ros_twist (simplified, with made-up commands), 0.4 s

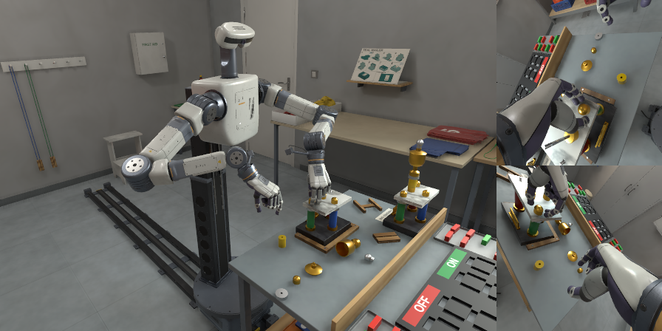R 401 -299 202, 0 0 -100, 96 26 0, 32, tips 15 14 125, 15 79 126, 7 44 74, -10 40 66, -21 39 59. L 483 -95 172, -13 16 -98, -60 77 21, 32, tips 15 -23 125, 24 -71 126, 7 -70 125, -10 -40 66, -21 -39 60. Base. Camera 870 -1145 775, -50 78 -38, 85 53 -3

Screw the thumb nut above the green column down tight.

right_twist: {linear: {x: 0.000, y: 0.000, z: 0.000}, angular: {x: 0.00, y: 0.00, z: 0.00}}
right_gripper: {position: 0.032}
right_thumb: {thumb_x: 0.000, thumb_y: 0.000, thumb_z: 0.000}
right_index: {index_x: 0.000, index_y: 0.000, index_z: 0.000}
right_middle: {middle_x: 0.000, middle_y: 0.000, middle_z: 0.000}
right_ring: {ring_x: 0.000, ring_y: 0.000, ring_z: 0.000}
right_little: {little_x: 0.000, little_y: 0.000, little_z: 0.000}
left_twist: {linear: {x: 0.002, y: 0.003, z: -0.005}, angular: {x: 0.01, y: 0.00, z: 1.80}}
left_gripper: {position: 0.020}
left_thumb: {thumb_x: -0.002, thumb_y: -0.018, thumb_z: 0.000}
left_index: {index_x: 0.000, index_y: 0.017, index_z: 0.000}
left_middle: {middle_x: 0.000, middle_y: 0.012, middle_z: 0.000}
left_ring: {ring_x: 0.000, ring_y: 0.000, ring_z: 0.000}
left_little: {little_x: 0.000, little_y: 0.000, little_z: 0.000}
cmd_vel: {linear: {x: 0.000, y: 0.000}, angular: {z: 0.000}}
